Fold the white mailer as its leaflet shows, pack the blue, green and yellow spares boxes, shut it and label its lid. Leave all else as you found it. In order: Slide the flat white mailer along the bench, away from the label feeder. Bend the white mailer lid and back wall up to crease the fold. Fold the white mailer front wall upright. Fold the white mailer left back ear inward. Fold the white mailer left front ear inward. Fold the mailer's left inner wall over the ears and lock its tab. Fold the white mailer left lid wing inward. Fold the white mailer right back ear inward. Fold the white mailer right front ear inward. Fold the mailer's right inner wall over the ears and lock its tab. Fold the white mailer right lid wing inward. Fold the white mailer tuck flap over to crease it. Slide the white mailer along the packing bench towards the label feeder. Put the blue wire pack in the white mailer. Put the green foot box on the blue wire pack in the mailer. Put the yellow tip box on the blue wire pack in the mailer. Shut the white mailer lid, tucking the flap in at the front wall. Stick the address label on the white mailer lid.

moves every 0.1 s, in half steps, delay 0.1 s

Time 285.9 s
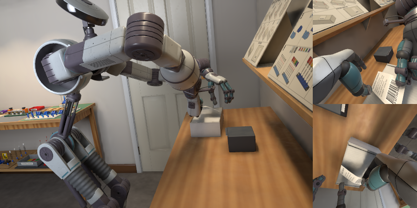C513 R550589581537521591467594492000t521551652i525566654m508556579e495495448 L579586580505597476439522576062t521483653i530401655m506401654e496559705

R501504498 L486508448
R500508500 L490516466e510512483
R500514500 L495524488
R500516500 L499532502
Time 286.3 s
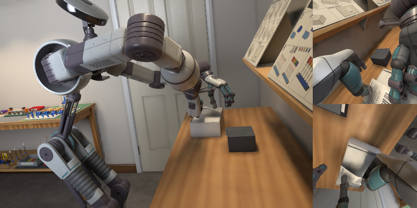C513 R550591581537521591467594492000t521551652i525566654m508556579e495495448 L577588573506597476439522576062t521483653i530401655m506401654e498562701

R500516500 L499538502
L500536500
L498530499
R500500500 L500524500
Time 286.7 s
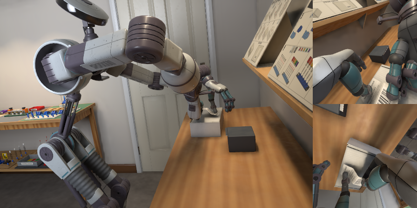C513 R550593581537521591467594492000t521551652i525566654m508556579e496497448 L577595573506597476439522576062t521484653i530401655m506401654e496565701

L500518500
L500514500
Lt499500500
hold
